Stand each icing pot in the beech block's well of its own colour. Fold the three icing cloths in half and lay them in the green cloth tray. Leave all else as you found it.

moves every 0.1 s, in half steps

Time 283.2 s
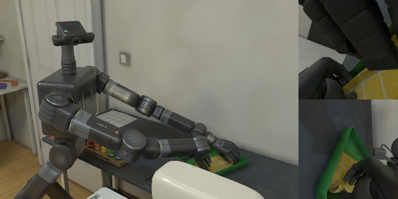C520 R566701547549587504475510596020t515529625i521564625m504565625r488565622l472567609e481639496 L603701566556582509439534572021t515471624i521436625m504435625r488435622l472433609e494644611

R497484499 L496484499
R496478501 L496478501
R496472501 L496470501
R497468503499500503500 L493466505
R496468506499500504500 L491466505499500503500
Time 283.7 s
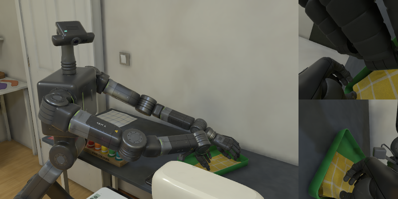C520 R566694548548587504475510596020t515529625i521564625m504565625r488565622l472567609e482637494 L602694567556583509439534572021t515471624i521436625m504435625r488435622l472433609e494645616

R494468508498502505500 L493468509498502505500
R493470511494502508500 L491470512494502508500e510480528
R491472516495502510500 L491472516495502510500e509480531
R491474518495502510500 L491472518495502510500e507484525
R491476516495502510500 L489476517495504510500
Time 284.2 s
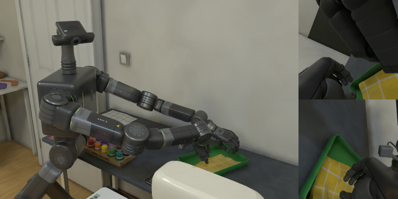C520 R565688551541591499476512596020t515529625i521564625m504565625r488565622l472567609e484632496 L601688570549587504438531572021t515471624i521436625m504435625r488435622l472433609e496642625

R492476513494504508500 L492476513494504508500
R491482512496502508500 L493482509494502508500
R494486506498500505500 L493484505
R497490503499500503500 L495488504499500503500
R496494501499502503500 L495494504499500503500
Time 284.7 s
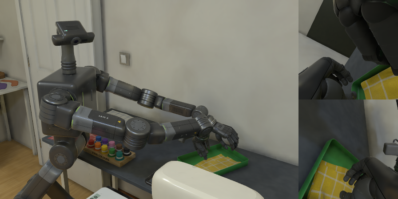C520 R563684553536593496476513596020t515529625i521564625m504565625r488565622l472567609e486628500 L599684572544590501437531572021t515471624i521436625m504435625r488435622l472433609e497640629

hold
hold
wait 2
R496498499 L497500499
R496502501502502499500 L497502499500498500500
R498506501502506499500 L496506501500496500500
